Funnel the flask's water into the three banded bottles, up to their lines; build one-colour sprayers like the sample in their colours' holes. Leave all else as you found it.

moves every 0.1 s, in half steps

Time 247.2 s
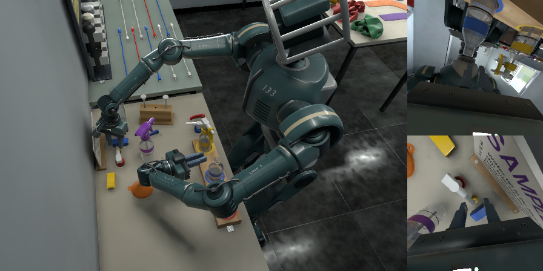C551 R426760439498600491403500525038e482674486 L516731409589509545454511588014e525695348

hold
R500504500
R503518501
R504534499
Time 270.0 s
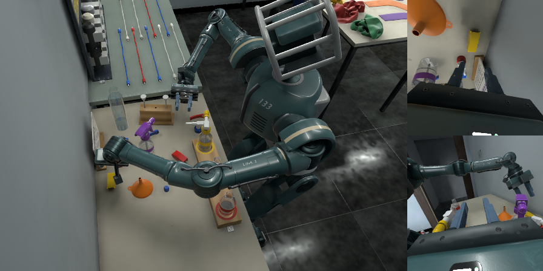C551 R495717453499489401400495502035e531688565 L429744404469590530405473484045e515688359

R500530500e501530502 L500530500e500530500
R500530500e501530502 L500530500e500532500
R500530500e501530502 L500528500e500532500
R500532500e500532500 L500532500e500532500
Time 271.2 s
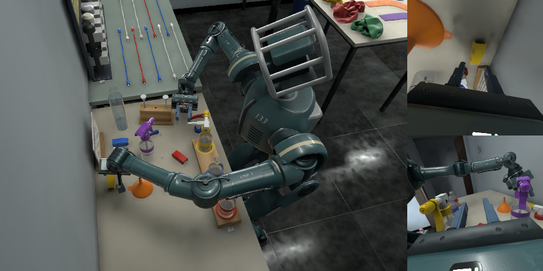C551 R495730453499489401400495502035e532704566 L429757404469590530405473484045e515704359

hold
hold
hold
hold
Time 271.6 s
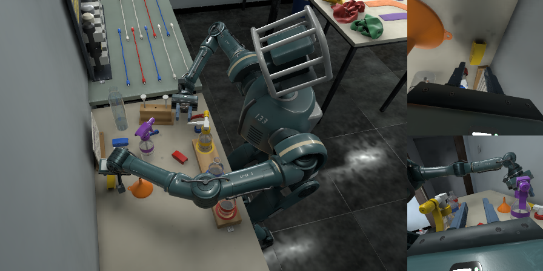C551 R495731453499489401400495502035e532704566 L429758404469590530405473484045e515704359

hold
L494516499
L489534498
L486546500498502501500
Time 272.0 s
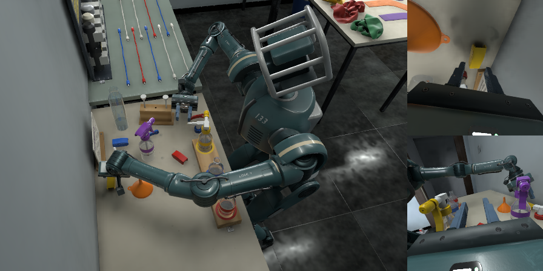C551 R495731453499489401400495502035e532704566 L427762403469590530405473485045e515706361

L485548503
L488540503
L492528503
L496512501
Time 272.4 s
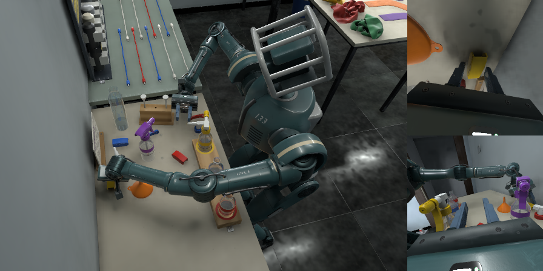C551 R495731453499489401400495502035e532704566 L425769404469590530405472485045e514711367

L498504501
hold
hold
hold
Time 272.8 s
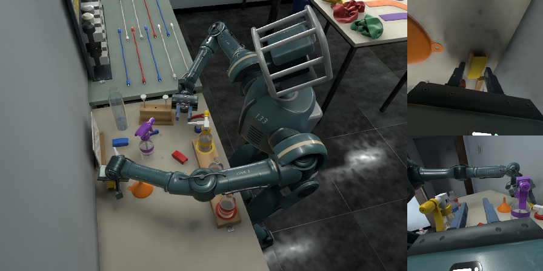C551 R495731453499489401400495502035e532704566 L425769404469590530405472485045e514711368

L498504501500500500460
L498504501500500500460
L498504501500500500460
hold
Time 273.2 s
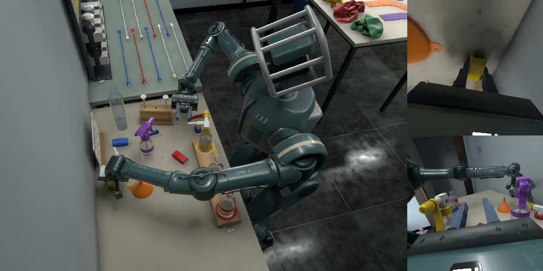C551 R495731453499489401400495502035e532704566 L425770404470591530405473486029e513711369

hold
hold
hold
hold
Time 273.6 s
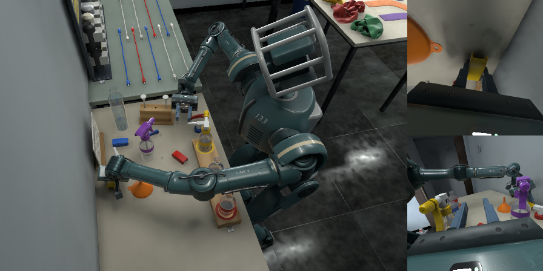C551 R495731453499489401400495502035e532704566 L425770404469590530405473486028e513711368

hold
hold
hold
hold
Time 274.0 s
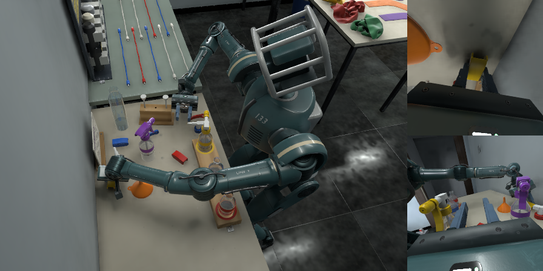C551 R495731453499489401400495502035e532704566 L425770404469590530405473486028e513711368

hold
L500476500
L503450501
R500500500 L516418506
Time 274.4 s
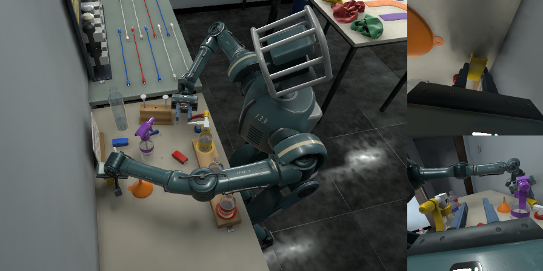C551 R495731453499489401400495502035e532704566 L426763404469590530405473485028e513708367

L532402515501502494500
L544390519502504492500
L549388523502504492500
L550386522500504493500
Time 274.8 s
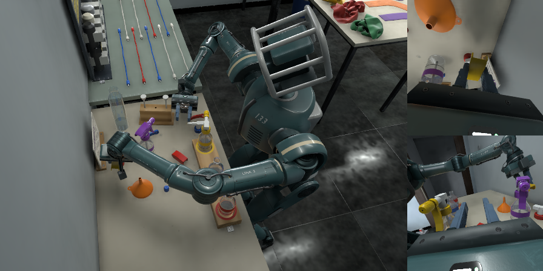C551 R495731453499489401400495502035e532704566 L435739408474591531404477487028e515696358

L553390522500504493500
L557396524501506490500
L562406528501506490500
L570422533502504492500
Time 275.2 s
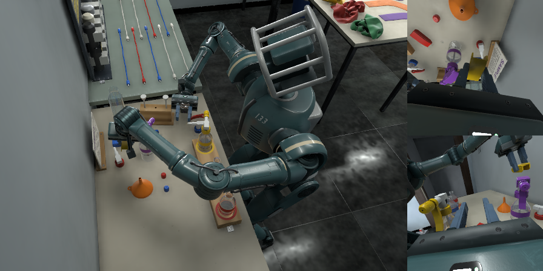C551 R495731453499489401400495502035e532704566 L446720413480593532402482491028e518684356

L581438535502504492500
L592458540502504492500
L599474544502504492500
L609488548502504492500e516480480
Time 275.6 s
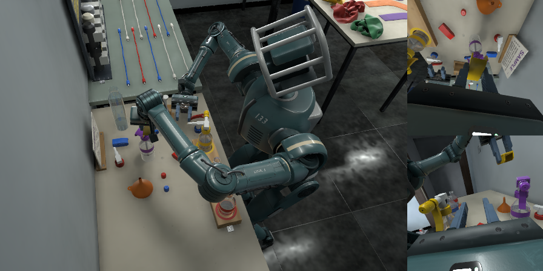C551 R495731453499489401400495502035e532704566 L468710423486593533401488493028e521679351

L614496549501504490500
L617502552501504490500
L617506552502506492500
L615516550502506492500
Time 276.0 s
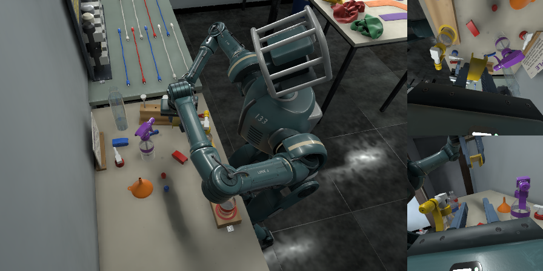C551 R495731453499489401400495502035e532704566 L489710433492594533400493496028e524675348

L613524550502504492500
L607530549502504492500e496492515
L598532543502504492500e493494519
L573526530500504493500e493496519
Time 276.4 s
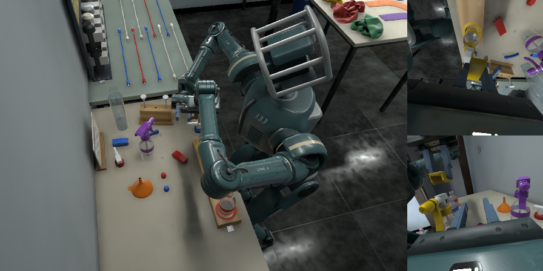C551 R495731453499489401400495502035e532704566 L512716443498594534400498499028e523674351

L545518520e494498513
L521508510e497498507
L507502503
L500500500
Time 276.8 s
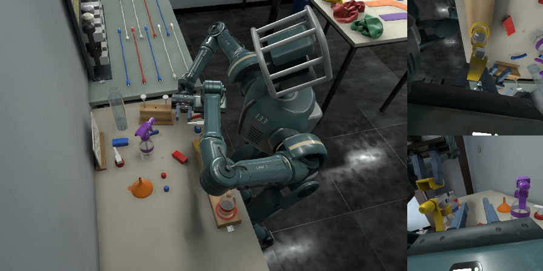C551 R495731453499489401400495502035e532704566 L518718445499594534400500500028e522673353

hold
hold
hold
hold
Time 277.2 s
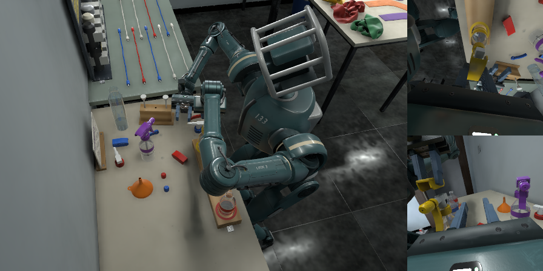C551 R495731453499489401400495502035e532704566 L518718445500594534400500500028e522673353

hold
hold
hold
hold
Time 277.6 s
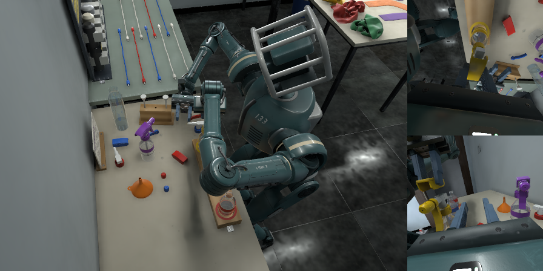C551 R495731453499489401400495502035e532704566 L518718445500594534400500500028e522673353

hold
hold
hold
hold
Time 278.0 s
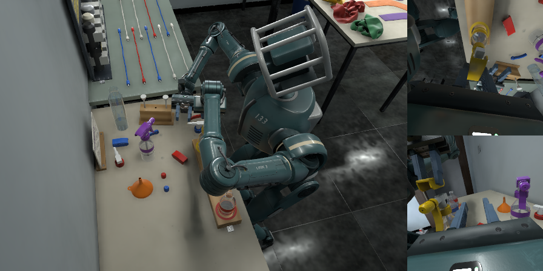C551 R495731453499489401400495502035e532704566 L518718445499594534400500500028e522673353

L496508498502500499500
L493516497
L493516497502500499500
L496510498502500499500
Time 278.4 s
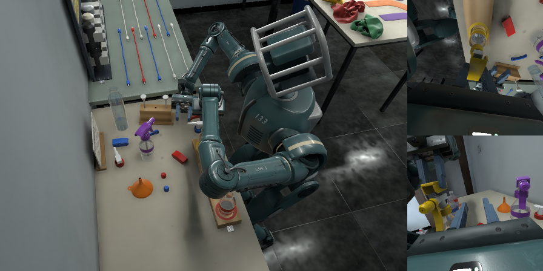C551 R495731453499489401400495502035e532704566 L517721445500594535400500500028e522675352

L499510498
L500514500
L500522500
L500526500
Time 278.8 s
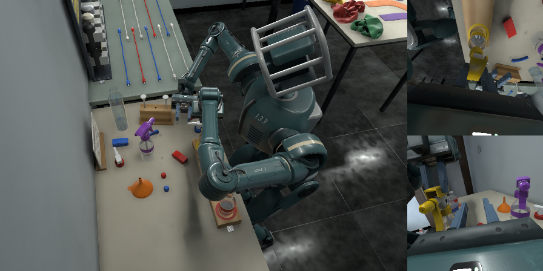C551 R495731453499489401400495502035e532704566 L517725445500594535400500500028e522677351

L501528502
L499526503
L499522503
L501526502
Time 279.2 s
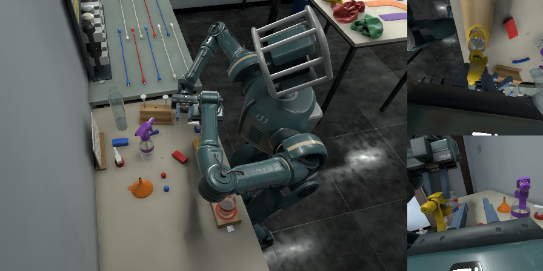C551 R495731453499489401400495502035e532704566 L517728445500593536400500500028e521679351

L502532503
L501534504
L501536504
L501534504
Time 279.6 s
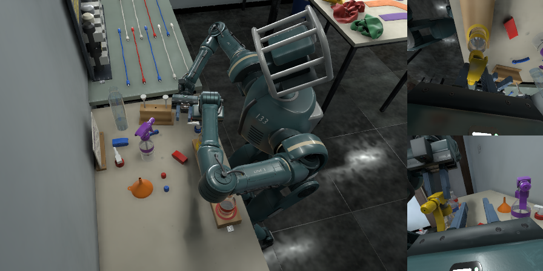C551 R496731453499489401400495502035e532704566 L517728445499593536400499499028e521679351

L499526503
L501518502
L500506500
L502496499
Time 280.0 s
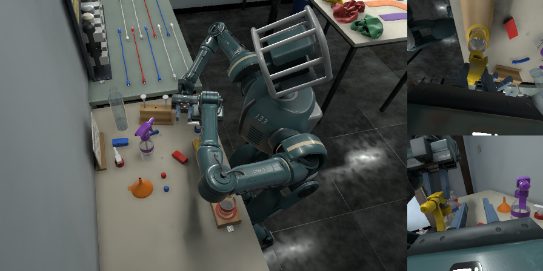C551 R495731453499489401400496502035e532705566 L517728445500593536400500500028e521679351

L502490499
L500488500
L499492498
hold
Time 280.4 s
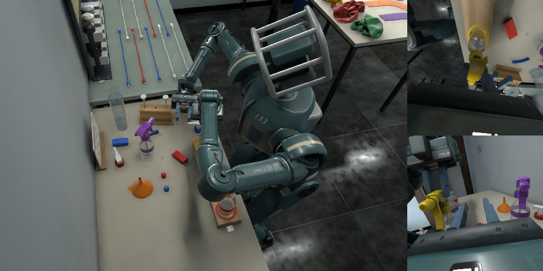C551 R495731453499489401400495502035e532704566 L517726445500594535400501500028e521679351

hold
hold
hold
hold
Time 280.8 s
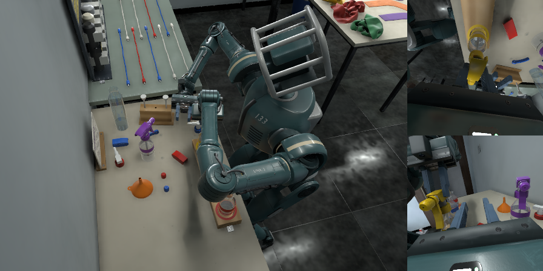C551 R495731453499489401400495502035e532704566 L517726445500594535400500500028e521679351

hold
hold
hold
hold
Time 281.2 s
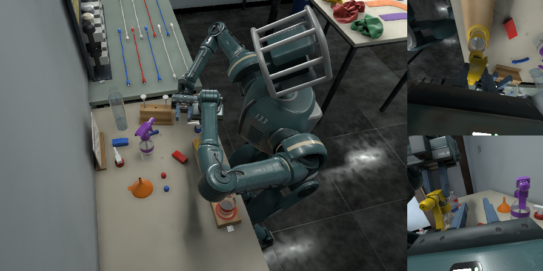C551 R495731453499489401400495502035e532704566 L517726445500594535400500500028e521679351

hold
hold
hold
hold
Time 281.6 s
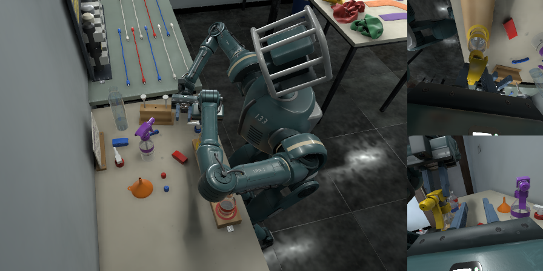C551 R495731453499489401400495502035e532704566 L517726445500594535400500500028e521679351

hold
hold
hold
hold
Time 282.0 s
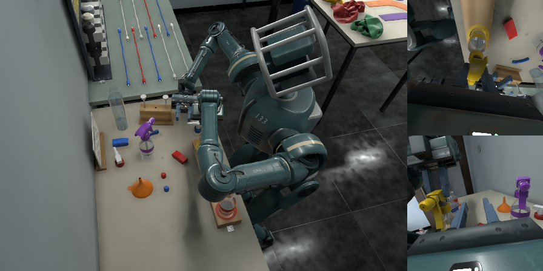C551 R495731453499489401400495502035e532704566 L517726445500594535400500500028e521679351

hold
hold
hold
hold
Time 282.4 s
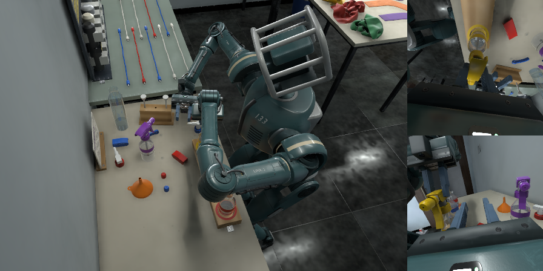C551 R495731453499489401400495502035e532704566 L517726445500594535400500500028e521679351

hold
hold
hold
hold
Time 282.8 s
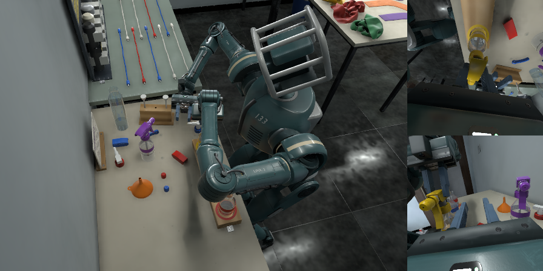C551 R495731453499489401400495502035e532704566 L517726445500594535400500500028e521679351

L500502500
L500506500
L500508500
L500508500
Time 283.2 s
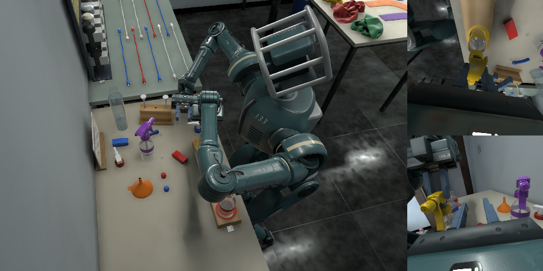C551 R495731453499489401400495502035e532704566 L517728445500594535400501500028e521679351

hold
hold
hold
hold
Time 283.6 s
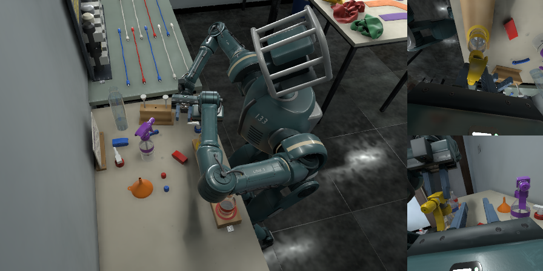C551 R495731453499489401400495502035e532704566 L517728445500594535400500500028e521679351

hold
hold
hold
hold
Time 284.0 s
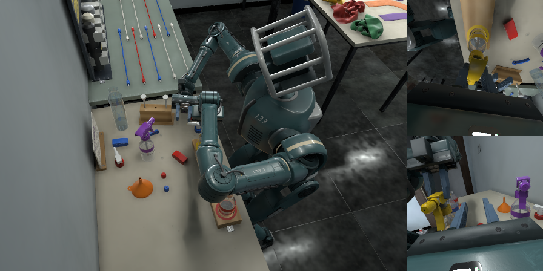C551 R495731453499489401400495502035e532704566 L517728445500594535400500500028e521679351

hold
hold
hold
hold
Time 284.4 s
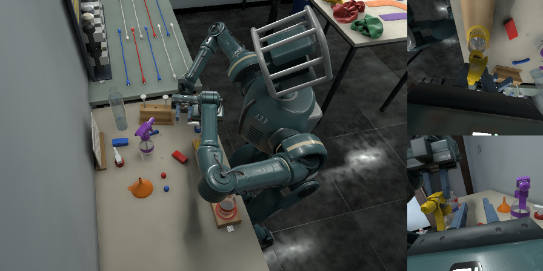C551 R495731453499489401400495502035e532704566 L517728445500594535400500500028e521679351

hold
hold
hold
hold
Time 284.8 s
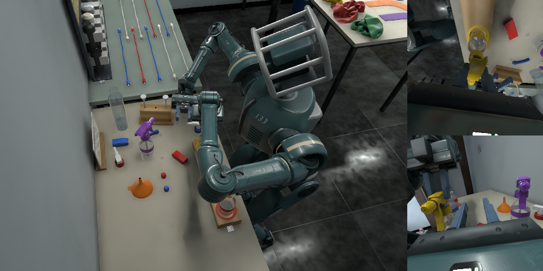C551 R495731453499489401400495502035e532704566 L517728445500594535400500500028e521679351

hold
hold
hold
hold
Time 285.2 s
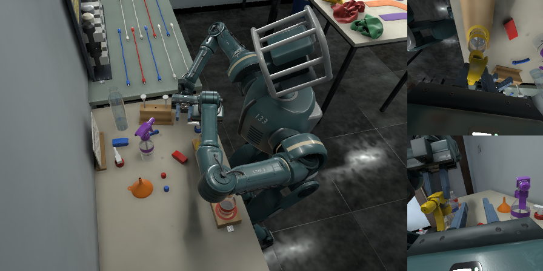C551 R495731453499489401400495502035e532704566 L517728445500594535400500500028e521679351

hold
hold
hold
hold
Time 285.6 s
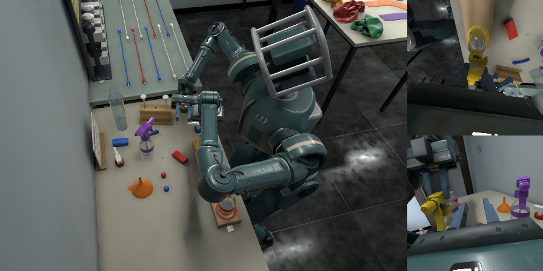C551 R495731453499489401400495502035e532704566 L517728445500594535400500500028e521679351

hold
hold
hold
hold
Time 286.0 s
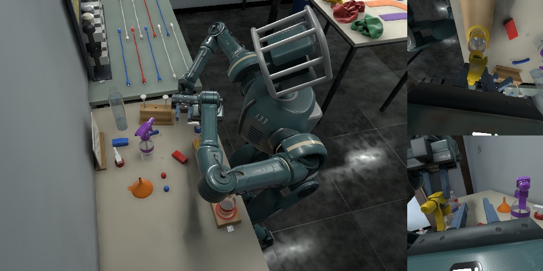C551 R495731453499489401400495502035e532704566 L517728445500594535400500500028e521679351

hold
hold
hold
hold
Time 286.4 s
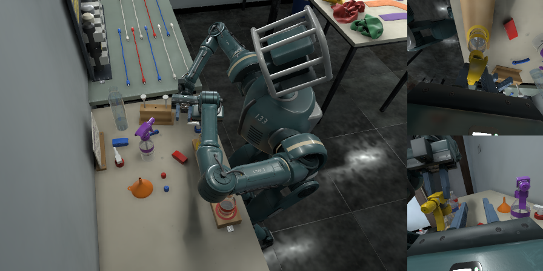C551 R495731453499489401400495502035e532704566 L517728445500594535400500500028e521679351

hold
hold
hold
hold
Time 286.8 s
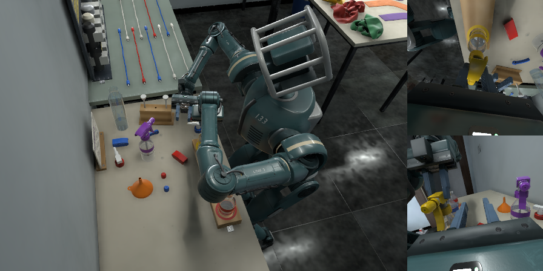C551 R495731453499489401400495502035e532704566 L517728445500594535400500500028e521679351

hold
hold
hold
hold
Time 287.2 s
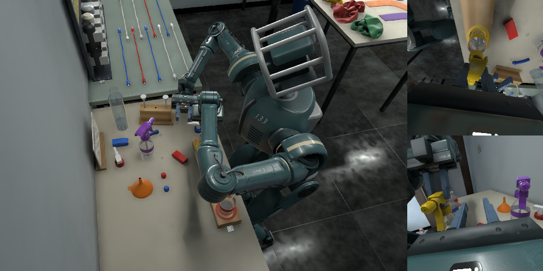C551 R495731453499489401400495502035e532704566 L517728445500594535400500500028e521679351

hold
hold
hold
hold
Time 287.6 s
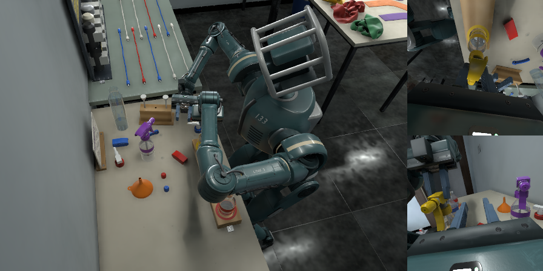C551 R495731453499489401400495502035e532704566 L517728445500594535400500500028e521679351

hold
hold
hold
hold
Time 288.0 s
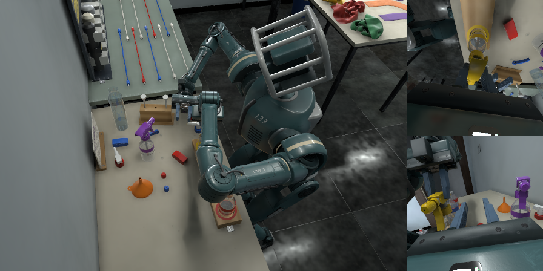C551 R495731453499489401400495502035e532704566 L517728445500594535400500500028e521679351

hold
hold
hold
hold
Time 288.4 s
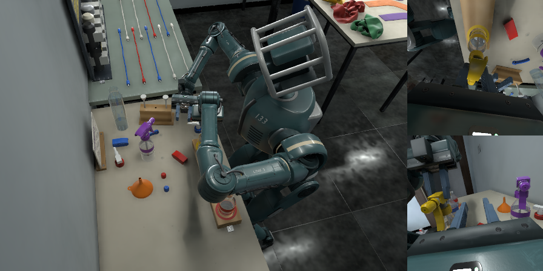C551 R495731453499489401400495502035e532704566 L517728445500594535400500500028e521679351

hold
hold
hold
hold
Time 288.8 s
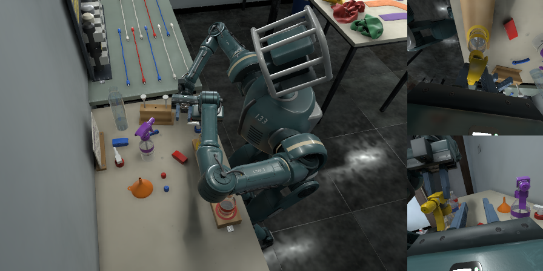C551 R495731453499489401400495502035e532704566 L517728445500594535400500500028e521679351

hold
hold
hold
hold
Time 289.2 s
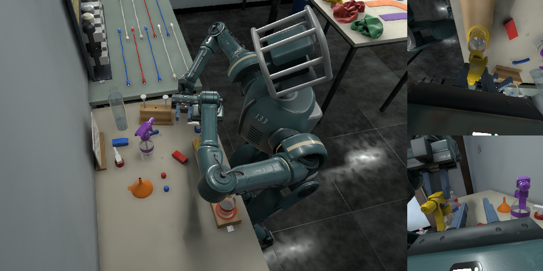C551 R495731453499489401400495502035e532704566 L517728445500594535400500500028e521679351

hold
hold
hold
hold
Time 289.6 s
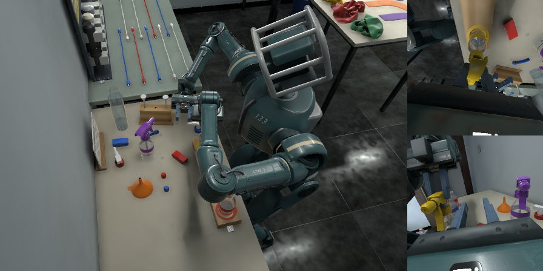C551 R495731453499489401400495502035e532704566 L517728445500594535400500500028e521679351

R502488499512494504503 L500504500500500500517
R503476501523488509500 L500500500
R500470507533482514500 L501484497
R494470516543478514500 L499464496
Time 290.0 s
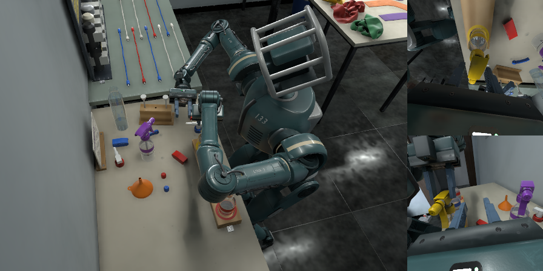C551 R496726454509508401401488490038e534702567 L517726444500594535400500500045e521679351

R482482534550474517500 L498452494
R470500552555474518500 L498452494
R462512562555474518500 L498468497
R460516565555474518500
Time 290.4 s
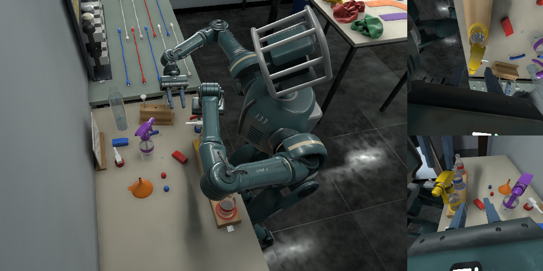C551 R489726465523548415408483465038e531701565 L517718443500594535400500500045e523675350

R459516568555472518500e448494477 L500498500e500500500
R459514568555472518500 Le502496499
R459510568555470518500
R458512571555470518500
